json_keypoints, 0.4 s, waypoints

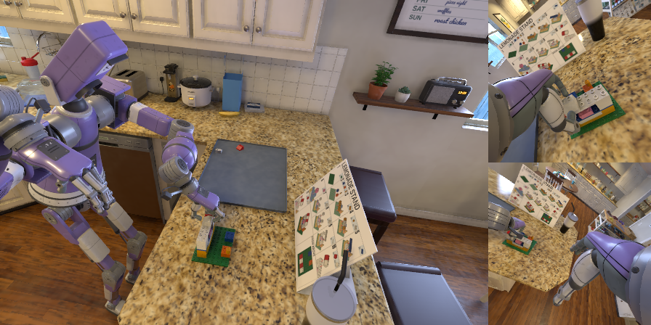R 382 -334 388, 0 0 -100, 100 0 0, 96, tips 15 -12 123, 21 106 124, 4 106 125, -13 107 122. L 568 -94 103, 4 -3 -100, -99 -13 -3, 23, tips 17 -21 106, 18 -72 108, 6 -46 63, -10 -42 57. Base. Camera 782 -641 782, -15 80 -58, 97 24 8
{"right": {"points": [381.4, -334.6, 508.5, 323.7, -334.5, 388.3, 439.7, -334.4, 388.7], "thumb": [14.9, -12.1, 123.1], "index": [21.1, 105.7, 124.2], "middle": [4.0, 106.3, 125.3], "ring": [-12.5, 106.7, 121.6]}, "left": {"points": [563.8, -90.9, 223.0, 546.8, -97.2, 102.4, 589.4, -91.6, 103.8], "thumb": [17.2, -21.1, 105.9], "index": [17.8, -72.5, 107.6], "middle": [6.2, -45.6, 63.5], "ring": [-10.4, -42.5, 56.9]}, "base": [0.0, 0.0, 0.000]}

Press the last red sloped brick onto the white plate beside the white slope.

{"right": {"points": [381.4, -334.6, 508.2, 323.7, -334.4, 388.1, 439.7, -334.4, 388.4]}, "left": {"points": [561.0, -71.0, 261.5, 543.3, -78.2, 140.9, 587.8, -70.6, 142.3], "thumb": [16.4, -19.2, 106.1], "index": [16.1, -74.3, 107.6], "middle": [6.2, -43.7, 73.3], "ring": [-10.4, -40.6, 65.8]}, "base": [0.1, 0.1, 0.000]}
